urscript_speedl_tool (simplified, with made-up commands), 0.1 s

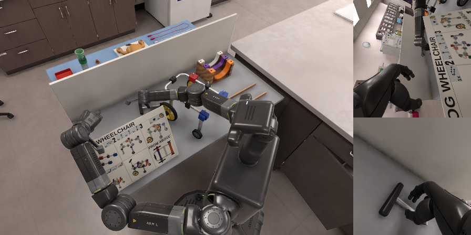R -148 1143 941, 21 98 5, -22 0 97, 26, tips 15 26 124, 23 67 125, 6 67 125, -10 41 66, -21 39 60. L -355 841 567, -44 82 37, -49 13 -86, 60, tips 15 -9 124, 24 -84 125, 6 -84 125, -10 -40 66, -22 -39 59. Base. Camera 1179, 3 81 59, 100 -3 0

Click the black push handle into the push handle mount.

right: speedl(in_tool([0.011, 0.002, 0.051, 0.00, 0.00, 0.00]), a=5)
right: rq_move(186)
right: set_thumb([0.000, 0.000, 0.000])
right: set_index([0.000, 0.000, 0.000])
right: set_middle([0.000, 0.000, 0.000])
right: set_ring([0.000, 0.000, 0.000])
right: set_little([0.000, 0.000, 0.000])
left: speedl(in_tool([0.000, 0.000, 0.000, 0.00, 0.00, 0.00]), a=5)
left: rq_move(95)
left: set_thumb([0.000, 0.000, 0.000])
left: set_index([0.000, 0.000, 0.000])
left: set_middle([0.000, 0.000, 0.000])
left: set_ring([0.000, 0.000, 0.000])
left: set_little([0.000, 0.000, 0.000])
set_base([0.000, 0.000, 0.00])
